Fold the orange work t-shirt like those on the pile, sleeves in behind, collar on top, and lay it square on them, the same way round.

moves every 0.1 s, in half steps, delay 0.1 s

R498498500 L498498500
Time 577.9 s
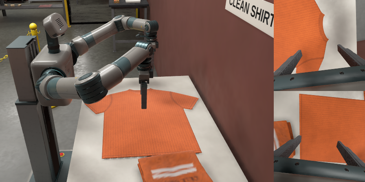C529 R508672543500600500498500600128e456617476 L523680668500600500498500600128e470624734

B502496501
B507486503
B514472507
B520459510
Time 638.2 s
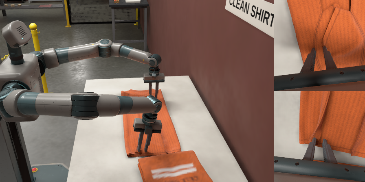C529 R507726513487599499599513509023e449630466 L529726641502600500400502492027e448649670

R567498505501500482503 L542492501501500490504
R571496507501500486500 L530484502501500492500
R563490508501500490507 L520474501500500494504
R548476505 L512462499500500494500
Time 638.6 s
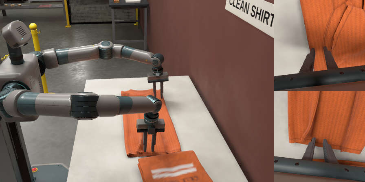C529 R517726514497600500600503508031e451632469 L536724641507600501401507492035e450649665

R534460504500500494504 L508452497500500496503
R522444502 L504446496502500496500
R516432503500500498505 L504442496
R510422501 L502440496500500496500
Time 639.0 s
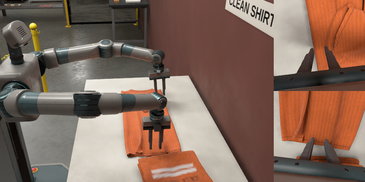C529 R522722514500600500600500508035e452631471 L538718641509600500401509492038e450646664

R506428502 L500446496
R500450502 L498462498500500498500
R498472502 L496480498500500500503
R498490500
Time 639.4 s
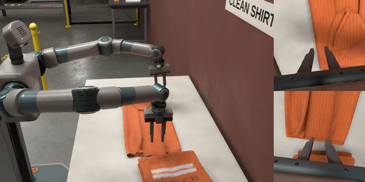C529 R524711514500600501600500508040e451626472 L539710640510599501401510492038e449642664

hold
hold
hold
hold
hold
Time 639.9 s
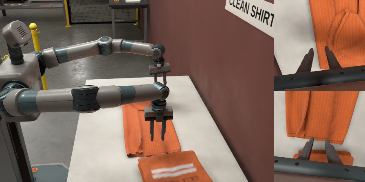C529 R524710514500600501600500508040e451626472 L539709640510599501401510492041e449641664

hold
R500498500
hold
R500498502
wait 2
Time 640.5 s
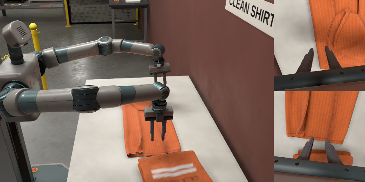C529 R525710514500600501600500508040e451626473 L539709640510599501401510492041e449641664

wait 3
R496498502 L494498502 B501499500
R494496502 L492498505
R492498505 L490498505 B502498500
R488498505 L488498507 B503497500
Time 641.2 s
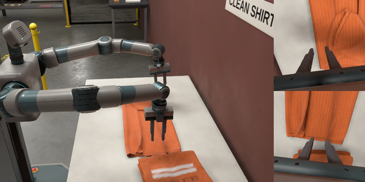C529 R525710514500600500600500508040e451626472 L539709640510599501401510492041e449641664

R486496507e501494508 L487498509e499494508 B505497500
R486498507 L487498509 B505497500
R485498511 L485498511 B505496500
R481498513 L481498511 B506495500
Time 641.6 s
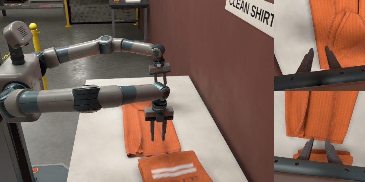C529 R525710514500600500600500508040e453625471 L539709640510599501401510492041e450640666

R479496512 L477496512 B507494500
R479498514 L477498514 B507494500
R477498514 L477498514 B508494500
R475498516 L475498516 B509493500
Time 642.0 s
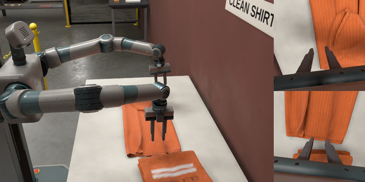C529 R525710514500600500600500508040e455623468 L539709640510599501401510492041e451639668

R473496518 L473498518 B509492501
R473498518 L471500518 B509492501
R469498518 L467496520 B510492500
R467496520 L467496520 B511492500
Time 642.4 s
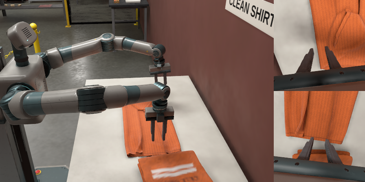C529 R525710514500600500600500509040e459622464 L539709640510599501401510492041e453637672

R467498520 L467498522 B511491500
R467498522 L465500520 B512490500
R465498522 L463498523 B512490500
R463498523 L463496523 B512490500
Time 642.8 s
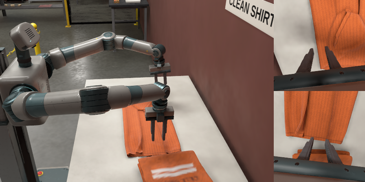C529 R525710514500600500600500509040e462621460 L539709640510599501401510492041e454637674

R462498525 L464498525 B512490500
R462498527 L462498525 B513490500
R462498527 L462498525 B514489500
R462500525 L460500527 B514489500
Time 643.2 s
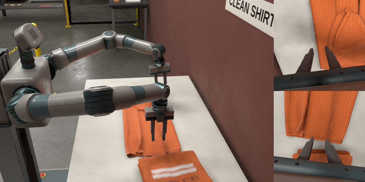C529 R525710514500600500600500509040e467619456 L539709640511599501401511492041e455636677

R460498525 L460498525 B514489501
R458498525e499486510 L458498525 B514489501
R458496527e499486510 L458496527 B514488500
R460498527 L460498527 B514488500
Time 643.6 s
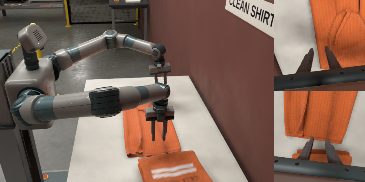C529 R526710514500600500600500509040e472617452 L539709640510599501401510492041e457636680

R460500525 L460498527 B514489500
R460500525 L460498525 B514489500
R460498527 L460498527 B514489500
R460496527 L458498525 B513489501
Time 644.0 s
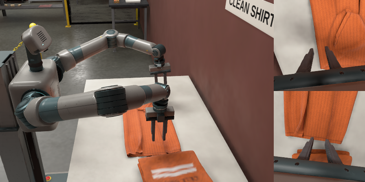C529 R526710514500600500600500509040e479614448 L539709640510599501401510492041e458635682

R460498525500500500500 L460498525 B513489500
R460498525 L458498525 B513489500
R460498525 L462498525 B514489500
R462500525 L462498525 B513489501
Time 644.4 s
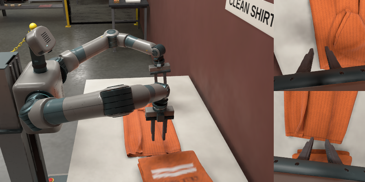C529 R526710514500600500600500509040e484613446 L539709640510599501401510492041e459636683

R462498525 L464498525 B513489500
R461498523 L462496525e472496524 B513490500
R463496523 L463496521 B512491500
R465498520 L465498522 B511491500
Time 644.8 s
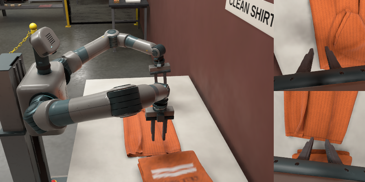C529 R526710514500600500600500509040e490612443 L539709640510599501401510492041e459636684

R467498520e503490518 L465498520 B511491500
R467498518 L467498520 B511491501
R469500518 L469498518 B511491501
R469500518 L471498518 B510492500
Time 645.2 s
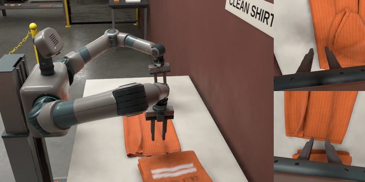C529 R525710515500600500600500509040e495609442 L539709640510599500401510491041e459635684

R471498516 L471498516 B509493500
R473498516 L473498516 B508493500
R475498516 L473498516 B508493500
R477498514 L477498512 B508494500
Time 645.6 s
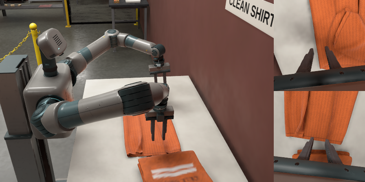C529 R525710515500600500600500509040e500608441 L538709641510599500401510491041e459636685

R479500512 L479498512 B507495500
R481498511 L481498511 B506495500
R481498509 L481496509 B505495500
R484498507 L482496507 B505496500
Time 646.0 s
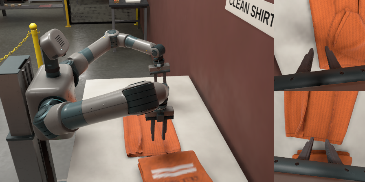C529 R525710515500600500600500509040e502607441 L539709641510599500401510491041e459636685

R486498505 L486496505 B504497500
R488498505 L488498505 B504497500
R490498505 L490498505
R492498503 B502499500
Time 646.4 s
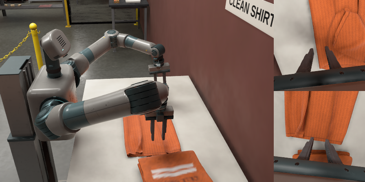C529 R525710515500600500600500509040e505607440 L538709641510599500401510491041e458637685

L494498500
hold
R498500498
hold
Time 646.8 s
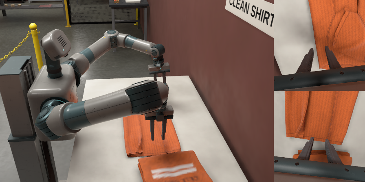C529 R525710515500600500600500509040e505607440 L538709641510599500401510491041e458637685

hold
R492498499500506500500 L501496484500494500500
R484498497500510500500 L504494470500490500500
R476498498500516500500 L505494456500484502500
R472498496500518500500 L506492447500482502500
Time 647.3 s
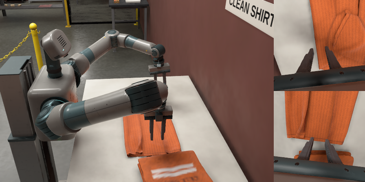C529 R523710515500600500600500505040e504606440 L539709638510600501401510487041e461636683

R470498496500520500500 L506492441498478502500
R468500498500522500500 L508492437498478502500
R466500498500524500500 L507494433498476502500
R464500499500526500500 L509494427498474502500
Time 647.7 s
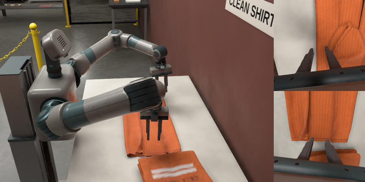C529 R518710515500600500600500493040e503604441 L540708628508600501404508475041e467635679

R464498499500528500500 L509494423498472502500e553486454
R464498497500530500500 L508494419498470502500e555484450
R462500497500532500500 L508494417498470504500e556484446
R462500497500532500500 L510494413498468504500e556486444
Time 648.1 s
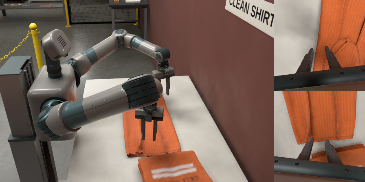C529 R513710515500600500598500479040e502602441 L542708618507600502408507462041e473633674

R462500499500532500500 L510494411498466504500e556486440
R464500499500534500500e491480513 L510496407498466502500e556486438
R464500499500534500500 L507496403498464502500
R464500499500536500500 L507496401498464502500
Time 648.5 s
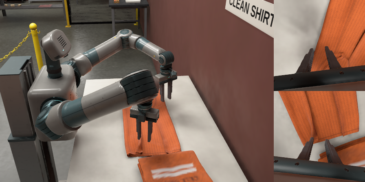C529 R508710515500600500592500461040e501599443 L543707604504600502416504445041e481630665

R466500498500536500500 L507496399496462502500
R468502498500538500500 L507498399496462504500
R470502498500538500500 L507498397496462504500
R472502498500538500500 L505498397498462504500
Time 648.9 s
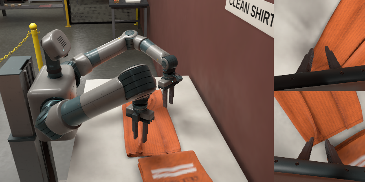C529 R502711515500600500581500441040e499595445 L545707586501600501432502427041e492629651

R474502498500538500500e500498504 L505498395498462502500e546490417
R476502498500538500500e508512495 L505498393498462500500e542488415
R480502499500538500500 L504500391498462500500
R482504499500538500500 L502502390500462500500
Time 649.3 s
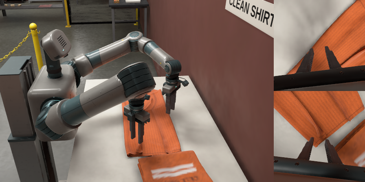C529 R499711515500600500567500425040e499594446 L546707569500600500448500414041e499626638

R482504499500538500500 L502504388500462500500
R482506499500538500500 L502506386500462500500
R482506499500536500500 L502508388500462498500
R484508499500536500500 L502512392500464498500
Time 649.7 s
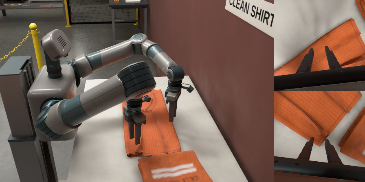C529 R496712514500600500550500413040e499593447 L547708551499600501468500405041e504626623

R484508499500534500500e508510501 L501514398500466498500
R486510501500534500500e516524493 L499516406498466498500
R488510501500532500500e516526493 L500516414498468500500
R490512501500530500500 L501518422498468500500
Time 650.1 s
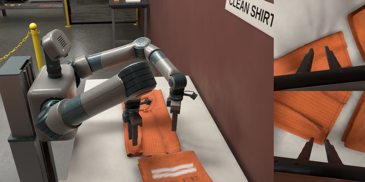C529 R494714514500600500535500406040e499594448 L548711537500600501484501401041e507627612

R492512501500530500500 L499518430500470500500
R494514500500528500500 L498518440500472498500
R494514500500526500500 L499518450500476498500
R494516500500524500500e516522501 L499522460500480498500
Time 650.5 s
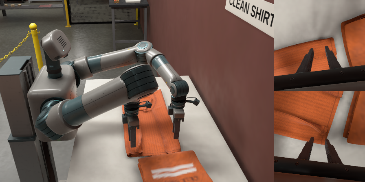C529 R493716514500600500519500402040e501596448 L548714526500600501501501400041e509629600

R496522502500518500500e522534496 L500532468
R498530502500512498500e528546494 L498544474
R498540502e530548502 L499552480
R498546502e529544508 L499552484
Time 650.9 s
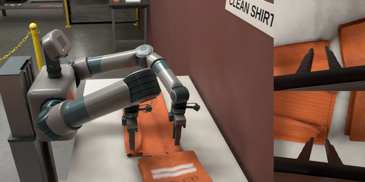C529 R493721514500600500509500400040e505602448 L548721520500600501508501400041e510633593

R498536502500502500500e521532509 L497536490
hold
hold
hold
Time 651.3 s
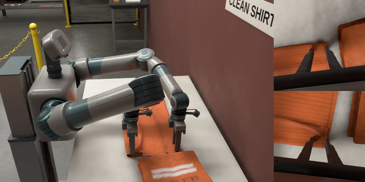C529 R493725514500600500508500400040e507605449 L548725519500600501508501400041e511636592

hold
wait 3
L500498502
hold
hold
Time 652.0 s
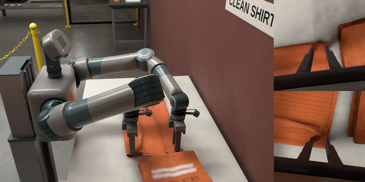C529 R493725514500600500508500400040e507606449 L548725519500600501508501400041e511636592

L498498502
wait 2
R496502502 L498502502498498500500
R494510504500498500500 L496510502
R494518504 L496518502
R496522502 L496522502
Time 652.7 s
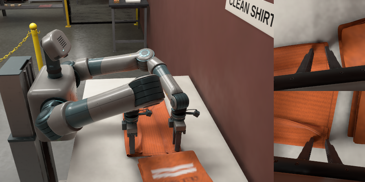C529 R493726514500600500508500400040e508607450 L548726519500600500508500400041e511637592

R498520502 L498522502
R498514502 L498518502
R498510502 L498512502
R498506502
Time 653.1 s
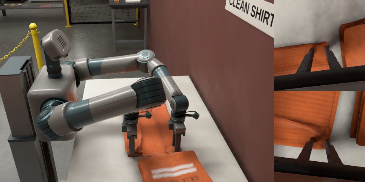C529 R493729515500600500509500400040e509608451 L548729519500600500509500400041e511638592

R498504500 L498508502
hold
L498506502
hold
R498502502
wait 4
R498504504 L498504506
R497504508502500500490 L497504508500500500490
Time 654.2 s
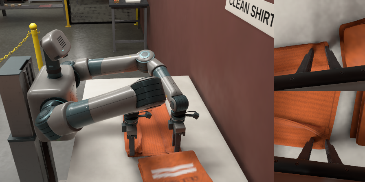C529 R493729515500600500509500400040e509609451 L548729519500600499509499400041e511638593

R497502510502500500490 L497504510500500500490
R497502510500500500492 L497506512500500500491
R497504510 L497506512
R497504510500500500493 L497506512500500500490
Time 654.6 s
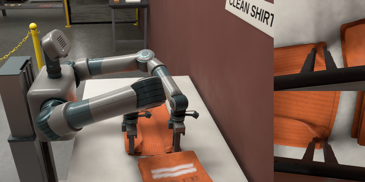C529 R493729516500600500508500400025e509609451 L548729520500600499509499400025e511638594

R497504510 L497504512
R499504510500500500492 L497506512502500500494
R499504510 L499506512
R499504510500500500496 L499506512502500500495
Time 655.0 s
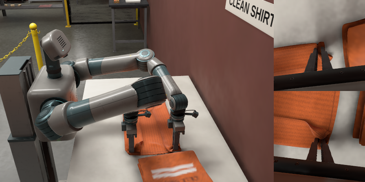C529 R492729517500600500508500400012e510609454 L548729521500600499509499400013e511638595

R497504510 L499506512
R497504510 L497506510
hold
hold
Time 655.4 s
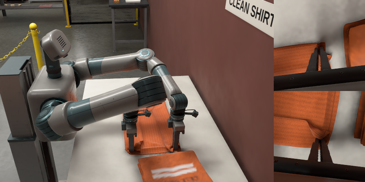C529 R492729518500600500508500400007e510609454 L548729522500600499509499400007e511638596

hold
hold
R498504502
hold
hold
hold
hold
hold
hold
hold
hold
hold
hold
hold
hold
hold
L498508504
hold
L498506504
R498506502
hold
R498504502
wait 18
R498506502
hold
R498504502
L498508504
hold
L498506504
hold
hold
hold
hold
hold
hold
R498502504 L498504506
R498492506 L497494510
R497478512 L497480514
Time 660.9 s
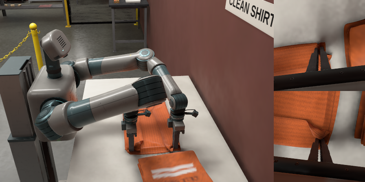C529 R492729518500600500508500400007e510609455 L548729523500600499509499400007e511638596

R497460518500500500495 L495462520
R496446522 L496446522
R494436524 L496436526
R494430528e478456506 L496430530502502500500
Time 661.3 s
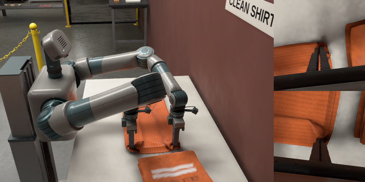C529 R492723521500600500508500400003e508604455 L548723526500600500509500400006e510633600

R494426532e476454508 L496426534
R495424536e475456512 L497422536
R495422540e477460512 L495422542
R495420542 L495420544
